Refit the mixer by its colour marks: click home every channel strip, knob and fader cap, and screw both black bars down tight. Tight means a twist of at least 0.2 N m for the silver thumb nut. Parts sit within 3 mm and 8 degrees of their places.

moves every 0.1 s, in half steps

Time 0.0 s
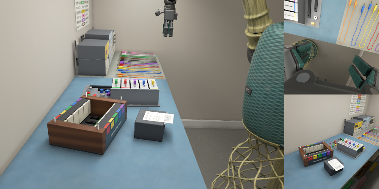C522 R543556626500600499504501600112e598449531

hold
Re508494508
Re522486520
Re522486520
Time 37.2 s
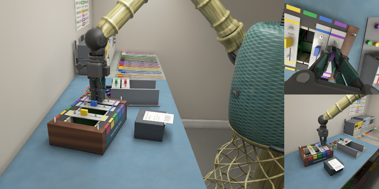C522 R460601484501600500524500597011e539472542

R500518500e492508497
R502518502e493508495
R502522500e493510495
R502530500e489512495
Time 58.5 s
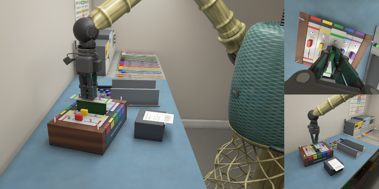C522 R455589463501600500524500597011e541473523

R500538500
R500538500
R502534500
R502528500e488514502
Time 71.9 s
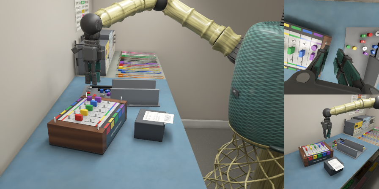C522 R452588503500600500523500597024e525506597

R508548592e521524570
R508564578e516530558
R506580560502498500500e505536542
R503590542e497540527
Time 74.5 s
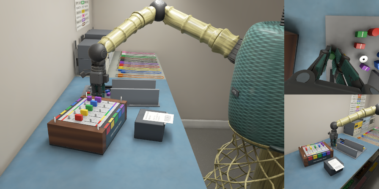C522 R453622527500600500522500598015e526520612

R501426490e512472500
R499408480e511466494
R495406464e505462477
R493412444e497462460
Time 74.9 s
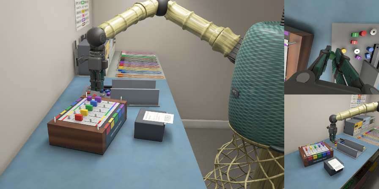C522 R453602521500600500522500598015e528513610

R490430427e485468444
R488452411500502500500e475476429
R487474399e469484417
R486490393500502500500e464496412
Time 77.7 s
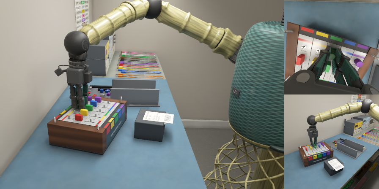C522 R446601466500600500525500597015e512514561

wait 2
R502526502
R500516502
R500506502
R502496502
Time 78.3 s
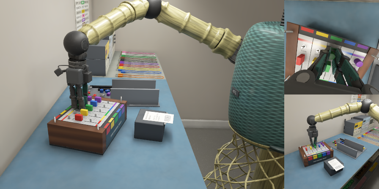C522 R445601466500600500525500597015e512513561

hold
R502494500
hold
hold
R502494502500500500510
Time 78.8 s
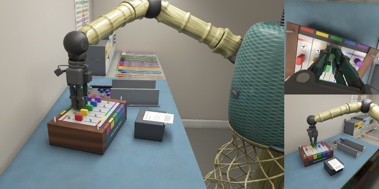C522 R445601466500600500525500597015e512513561

R502494502500500500509
hold
R500502498
R500486498
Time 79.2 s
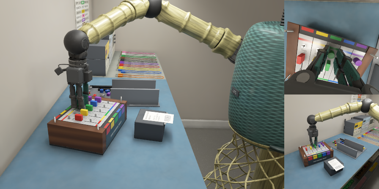C522 R446600466500600500525500597024e512512561

R500454500e506486503
R503436520e513476523
R507440552e521472550
R513460581500498500500e524476574
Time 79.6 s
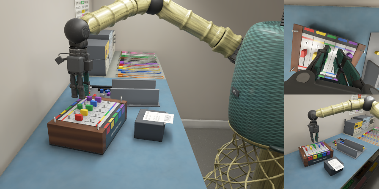C522 R446589471500600500525500597024e515508567

R515484599e526484589
R514498607e527492595
R514506609e529498595
R516510609500498500500e532502593
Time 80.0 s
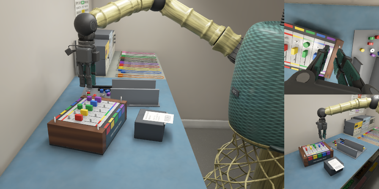C522 R449588493500600500524500597024e521505587

R516516609e534506590
R516522607e533512586
R515530603502498498500e531518581
R515542597e528524575
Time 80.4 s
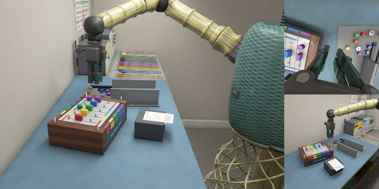C522 R453592516500600500523500597024e529508606

R512556589e525528567
R510572577500500500500e519534556
R510584559500498500500e509538541
R507582537e499536524
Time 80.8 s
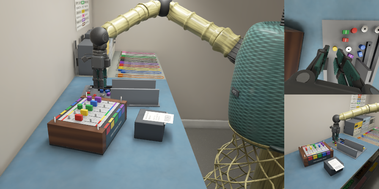C522 R455607533500600500522500598024e533515619

R502568518e493528509
R501544506e492520501
R502518500
hold
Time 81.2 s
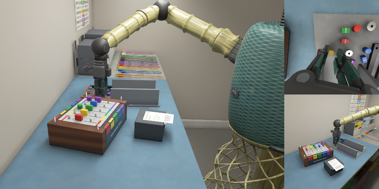C522 R455618536500600500521500598024e532520620

hold
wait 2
R500498498
R499498496
hold
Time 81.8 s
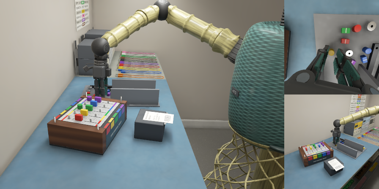C522 R455618536500600500521500598024e531519620

hold
hold
R500512500
R500522500
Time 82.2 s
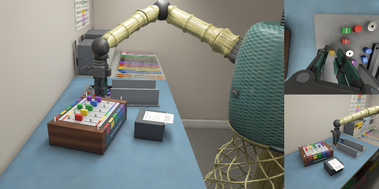C522 R455618536500600500521500598024e531520619

R500528500
R500524500
R502514500
hold
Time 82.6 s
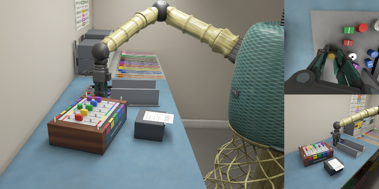C522 R455623536500600500521500598024e530521619

hold
hold
R500500498500500500476
hold
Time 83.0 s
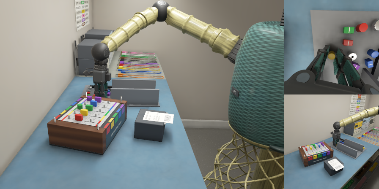C522 R455623536500600500521500598019e530521619

hold
hold
hold
hold
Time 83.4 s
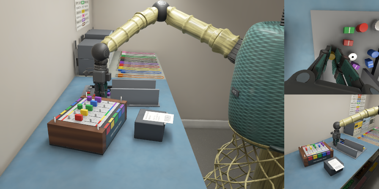C522 R455623535500600500521500598015e530521619

R500484500
R500458498e509488505
R498430488e510476501
R497412478e509466491
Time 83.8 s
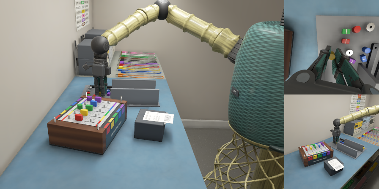C522 R455613534500600500521500598015e532519619

R495408460e503460475
R493416444e493462461
R491432429502502500500e483466446
R487448415e473474435
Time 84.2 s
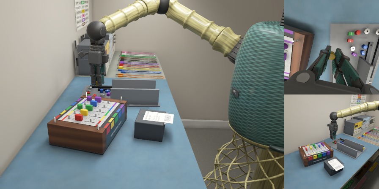C522 R453596522500600500522500597015e530510611

R486466405e468482427
R485482401e466488422
R485492401e465496420
R485496399498502500500e467498418
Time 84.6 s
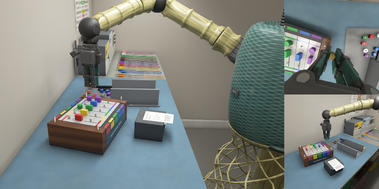C522 R450592500501600501523499597015e523508594

R485500397e468502413
R485502397e470504413
R487502397500502502500e472508411
R485502399e474510411
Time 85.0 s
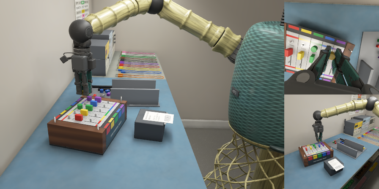C522 R447593481501600501524499597015e516508575

R485504401e478514410
R485504403e480516412
R489508415
R492510437
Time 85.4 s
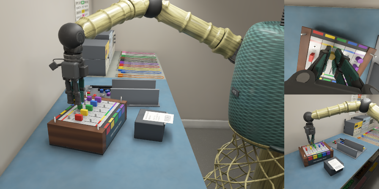C522 R444594460501600501524499597015e512512556

R495510462500502500500
R498506484
hold
hold
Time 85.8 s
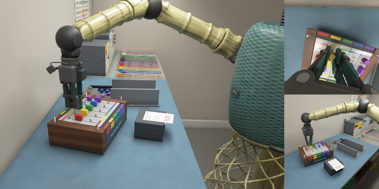C522 R443595455501600501525499597015e512513550

hold
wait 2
R500500502
hold
hold
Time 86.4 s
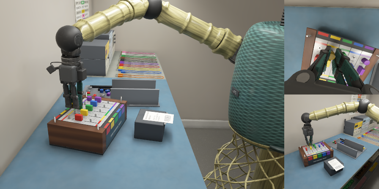C522 R443595456501600501525499597015e512513551

hold
R500508500
R502518500
R502522500
R500520500e495514505
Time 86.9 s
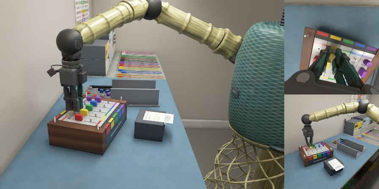C522 R443599456501600501525499597015e511514551

R500520500
R502530500
R502534500
R502532502
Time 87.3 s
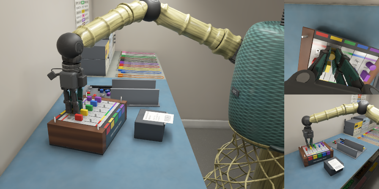C522 R443601456500600500525500597015e510516551

R502534502
hold
hold
R502526502
R502516500
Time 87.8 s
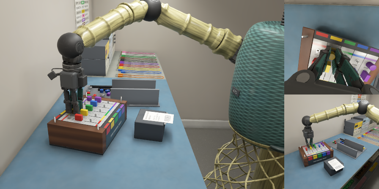C522 R443601456500600500525500597015e510515551

R502506500
R502498500e499506504
R502496500e499506506
Re500500502
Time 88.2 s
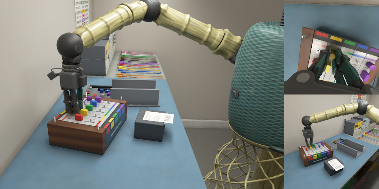C522 R443601456500600501525499597015e510516551

hold
hold
R502496500500500498510
hold
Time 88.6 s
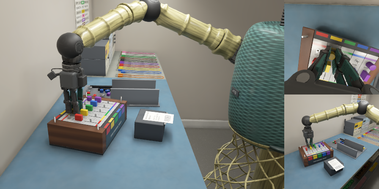C522 R443601456500600500525500597020e510516551

hold
R500500500
R500496500
R500468500
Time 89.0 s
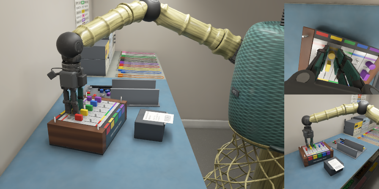C522 R443600456501600500525499597025e510516551

R501440506
R503434536e515468534
R503448570500498502500e517472566
R503472598e517480586
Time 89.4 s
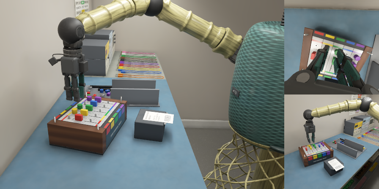C522 R443588463500600500524500597025e514509558

R504490608e518486594
R506500610e521492596
R506498610e524494594
R507498612500498498500e526498591
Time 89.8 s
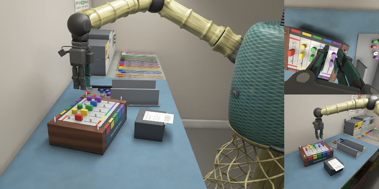C522 R444587484500600500524500597025e518507579

R505500612e528500589
R504500610e531502585
R506500610e533506584
R506502610e535508582
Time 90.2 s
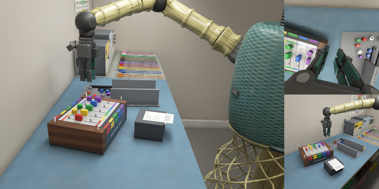C522 R446587511500600500523500597025e525507599

R505504612502498500500e537510580
R507510612e538514578
R506514610e538518574
R506522606e537520570
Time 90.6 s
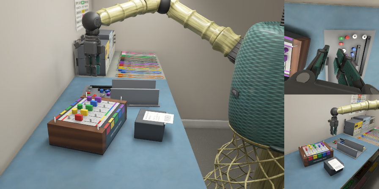C522 R447589535500600500522500597025e533511616

R504530604e535524566
R505544600e532530562
R506558592500498500500e530536557
R504574574e520538544
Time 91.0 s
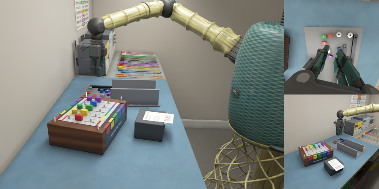C522 R448597555500600500522500598025e541517630

R501582556e508538529
R502576532e500532516
R502558512e495524505
R502532502
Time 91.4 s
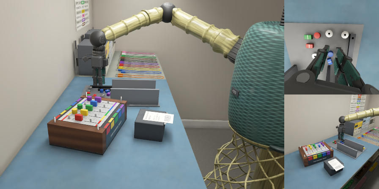C522 R448614565500600500521500598025e541524634

hold
hold
hold
hold
hold
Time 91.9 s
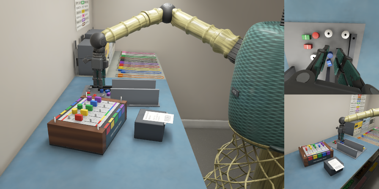C522 R448616565500600500522500598025e541524634

hold
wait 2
R501510496
R503522496
R502528498
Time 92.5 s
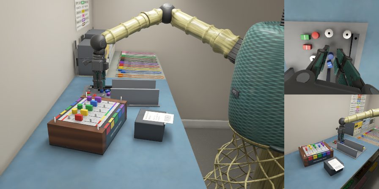C522 R448618565500600500522500598025e541525634

R502524500
R500512498
R500502498
hold
hold
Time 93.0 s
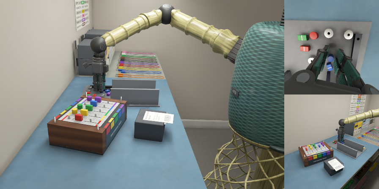C522 R448621565500600500522500598025e540526633

R502500500500500500475
hold
hold
R500498498
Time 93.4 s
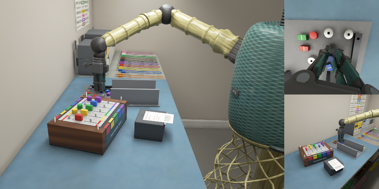C522 R448622565500600500522500598018e540526634

R499482496
R499454494e506488501
R500428484e506480497
R500412470e502468488
